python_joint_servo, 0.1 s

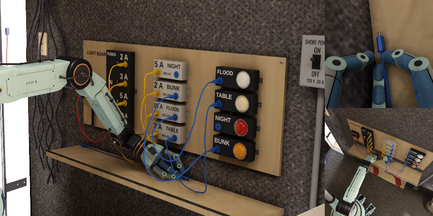R joints -19 69 63 91 -55 134, 699 57 18, 60 -63 -50, -34 37 -87, 14, tips 0 -15 146, 13 7 147, -13 7 147. Torso joints 246. Base. Camera -320 -1475 583, 52 84 -18, 85 -52 2
arm.servo_j([-0.339, 1.211, 1.100, 1.584, -0.952, 2.335])
arm.gripper.move(0.014)
arm.move_thumb(0.000, -0.015, 0.146)
arm.move_index(0.013, 0.007, 0.147)
arm.move_middle(-0.013, 0.007, 0.147)
torso.move(0.246)
base.move(0.000, 0.000, 0.000)

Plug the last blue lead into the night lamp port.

arm.servo_j([-0.339, 1.228, 1.081, 1.590, -0.952, 2.329])
arm.gripper.move(0.005)
arm.move_thumb(0.000, -0.011, 0.146)
arm.move_index(0.008, 0.005, 0.146)
arm.move_middle(-0.009, 0.005, 0.147)
